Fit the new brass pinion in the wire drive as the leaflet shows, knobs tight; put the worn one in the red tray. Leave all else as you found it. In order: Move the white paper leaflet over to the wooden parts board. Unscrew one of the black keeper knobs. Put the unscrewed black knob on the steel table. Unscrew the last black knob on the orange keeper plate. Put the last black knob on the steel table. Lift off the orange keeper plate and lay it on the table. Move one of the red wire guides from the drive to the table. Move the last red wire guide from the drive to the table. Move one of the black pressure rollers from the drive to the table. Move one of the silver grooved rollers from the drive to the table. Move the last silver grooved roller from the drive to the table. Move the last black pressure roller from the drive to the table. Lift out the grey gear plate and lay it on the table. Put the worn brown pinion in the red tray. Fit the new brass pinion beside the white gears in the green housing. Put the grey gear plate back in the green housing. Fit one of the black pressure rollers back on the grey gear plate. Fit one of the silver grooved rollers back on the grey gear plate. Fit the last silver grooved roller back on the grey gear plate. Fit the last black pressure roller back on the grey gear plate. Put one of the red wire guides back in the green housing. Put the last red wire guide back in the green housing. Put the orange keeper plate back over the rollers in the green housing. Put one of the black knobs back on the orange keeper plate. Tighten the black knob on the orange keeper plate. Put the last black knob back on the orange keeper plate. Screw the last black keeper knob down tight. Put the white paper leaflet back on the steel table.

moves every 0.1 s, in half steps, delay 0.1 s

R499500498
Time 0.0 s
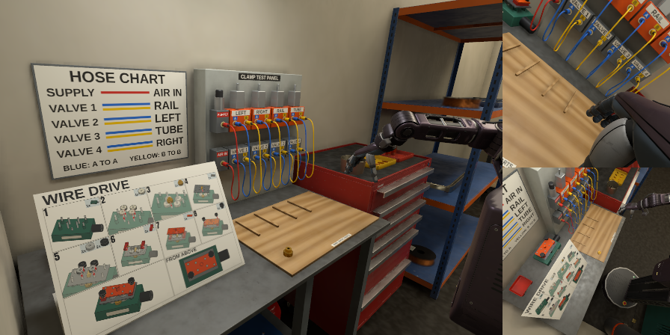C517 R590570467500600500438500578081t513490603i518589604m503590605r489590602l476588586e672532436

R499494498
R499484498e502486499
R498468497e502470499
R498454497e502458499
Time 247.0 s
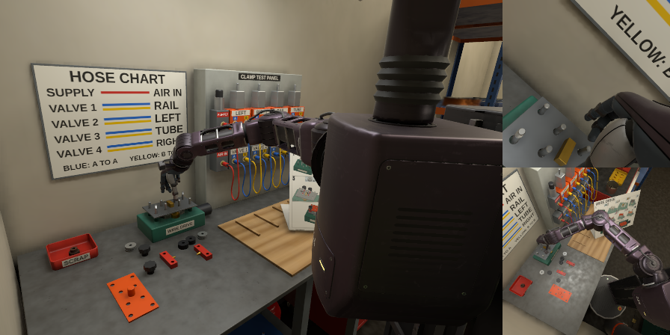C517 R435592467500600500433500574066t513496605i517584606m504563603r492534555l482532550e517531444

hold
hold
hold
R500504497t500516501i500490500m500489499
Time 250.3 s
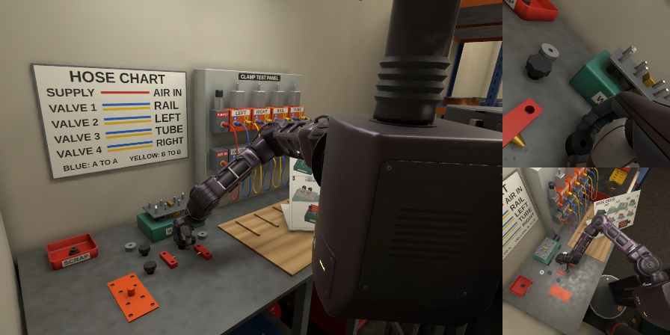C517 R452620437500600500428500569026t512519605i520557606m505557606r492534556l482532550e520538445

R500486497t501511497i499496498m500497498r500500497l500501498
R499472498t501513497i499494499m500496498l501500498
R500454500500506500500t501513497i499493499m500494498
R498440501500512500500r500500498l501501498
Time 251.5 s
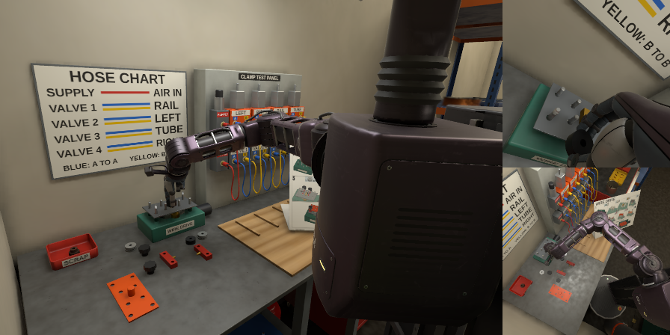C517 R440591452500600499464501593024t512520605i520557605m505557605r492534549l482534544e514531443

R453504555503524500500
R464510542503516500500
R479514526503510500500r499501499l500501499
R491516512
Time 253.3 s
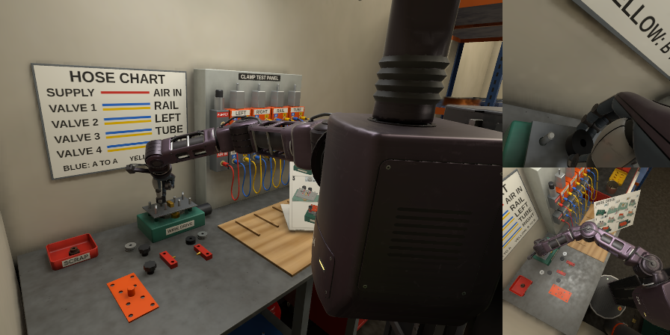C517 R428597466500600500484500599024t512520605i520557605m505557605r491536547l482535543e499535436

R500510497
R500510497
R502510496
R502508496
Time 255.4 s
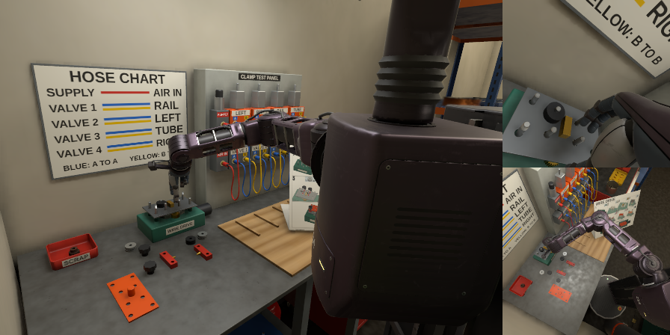C517 R445591459500600501464499593047t512510605i520569606m505569606r491534555l481534549e517531444

R595558460499460498500
R573576468499464498500
R552582476497470500500l500499501
R531576485497476500500
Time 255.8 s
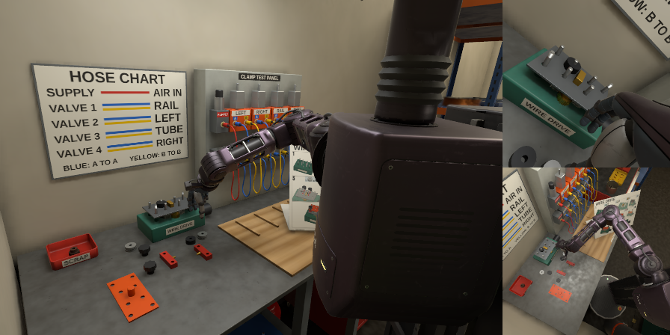C517 R462603453500600501441499581047t512510605i520569606m505569606r491534555l482534549e535530448

R518566491499482498500
R508546494500490500500
R503530498500496500500
R500514497500498500500
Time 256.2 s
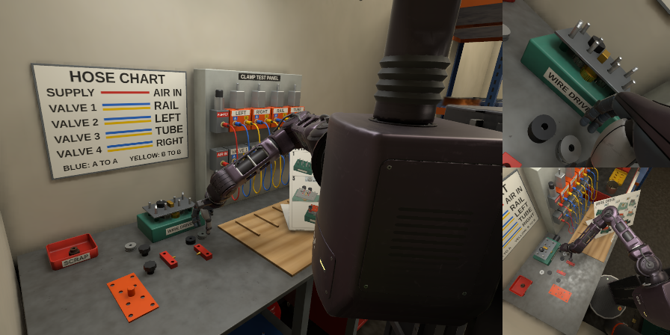C517 R465614451500600500433500574047t512510605i520569606m505569606r491534555l482533550e535532447

hold
hold
hold
R499508498t500505500i500495500m500494500
R499516498
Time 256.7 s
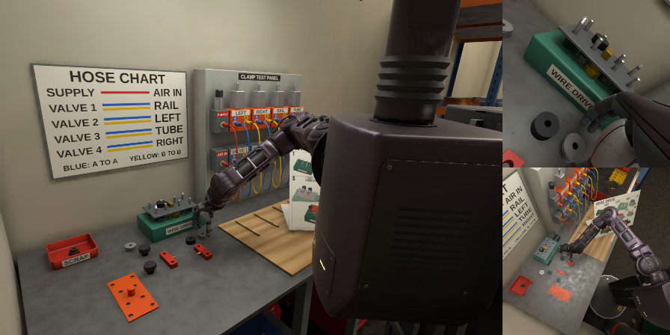C517 R465616451500600500433500574047t512510605i520569606m505569606r491534555l482533550e535532447

R500520497i500495500m500494500
R500516497t500504500i500494500m500494500
R499510498t500505500i500494500m500494500
Ri500494500m500494500
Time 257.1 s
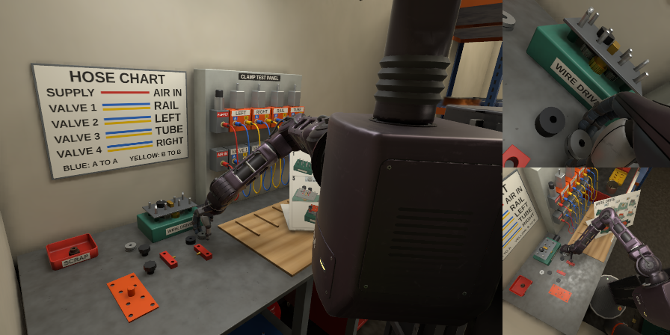C517 R465619451500600500433500574034t512515605i520562606m505561606r491534555l482533550e533534447

Rt500505500i500494500m500494500
Rt500505500i500494500m500494500
Rt500501499m500499499
Rt501506498i499497499m500497498
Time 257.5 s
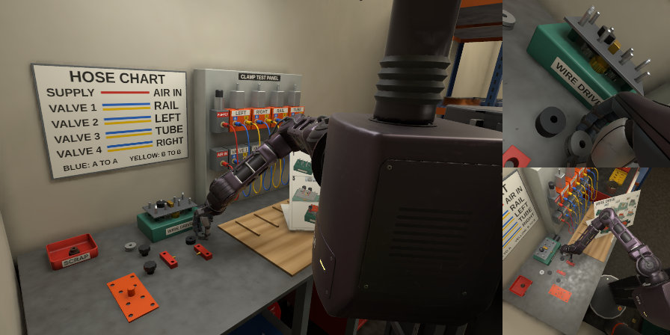C517 R465620451500600500433500574026t512518605i520556606m505556606r491534555l482533550e533534447

Rt501512497i499496498m500495497r500500498l501500498
R500498497
R500486497t501509499i499497499m500496499r500500497
R500470497500502500500i499496499l501500498
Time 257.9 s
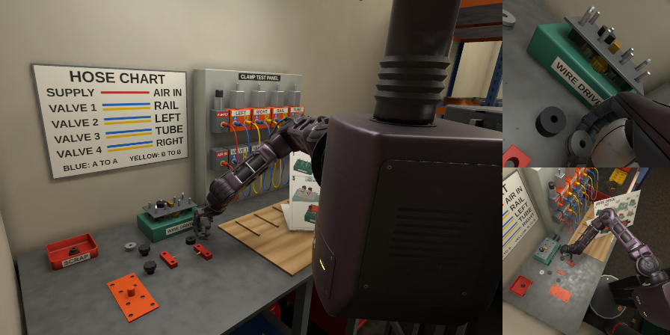C517 R465619451500600500433500574025t513519604i520556605m505556605r491534554l482533548e533534447

R499452498500512500500r500500498
R496436501500522500500t500509498r500500498l500500498
R486418511500538500500t500510498r500500498l500500498
R473406517500552500500t500511498i499495499m500495499r500500498
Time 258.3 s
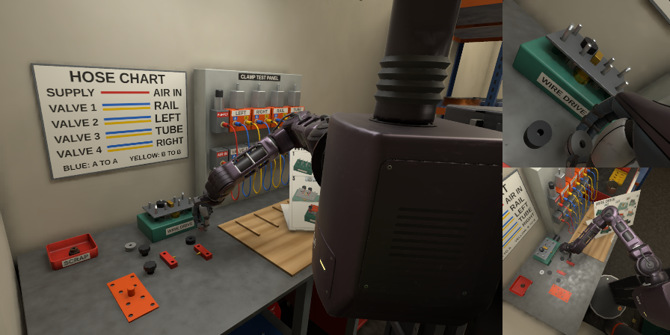C517 R464609452500600500441500580025t513519605i520556605m505556605r492534551l482533546e535532447

R455408531500562500500t500512498i499494499m500494498r500500498l500501498
R441420539500564500500r500501498
R433446545500560497500r500501498e408492486
R432468546502552499500l500501499
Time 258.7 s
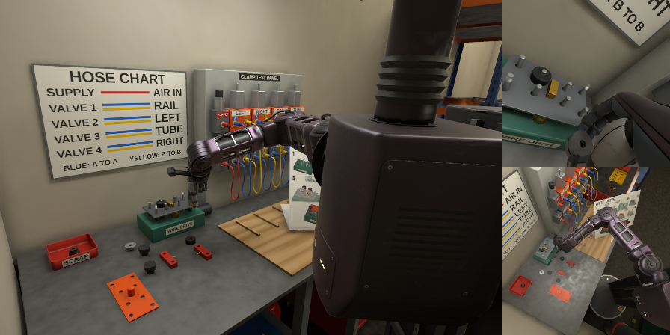C517 R455593458500600499478501597024t512519605i520556606m505556606r492534549l482534544e528531447

R436484545503540500500
R450500537503530500500
R470512523503518500500r500501499l500501499
R486516511503510500500e466492488
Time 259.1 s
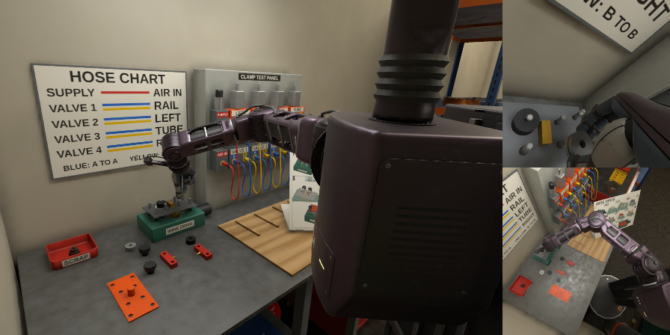C517 R444591467500600499504501600024t512519605i520556606m505556606r492535548l482535543e510528442

R498512504e481488494
hold
hold
R500498497
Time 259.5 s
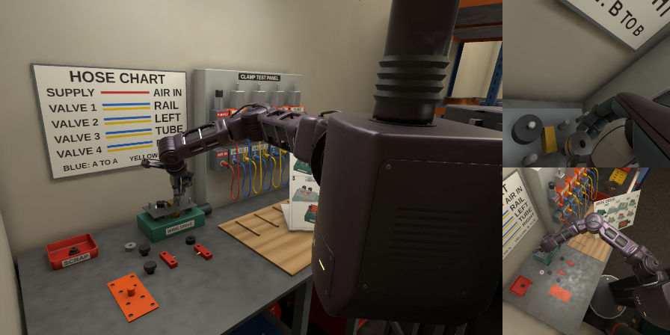C517 R443593468500600500506500600024t512519605i520556606m505556606r492535547l482535543e506527440

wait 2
R502498499
R500500500
R500504500
R502508499
R503510498
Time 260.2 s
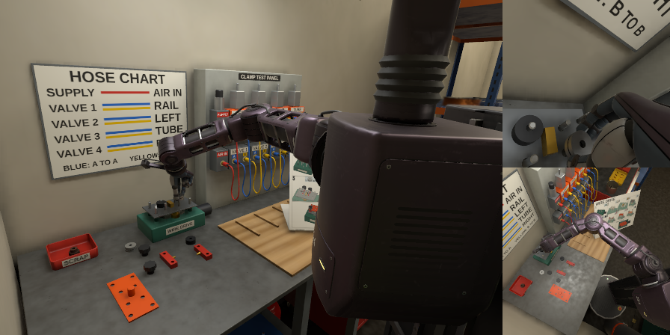C517 R443594468500600500506500600024t512519605i520556606m505556606r492535547l482535543e506527440

R503510498
R500508497
R500508497
R500508497
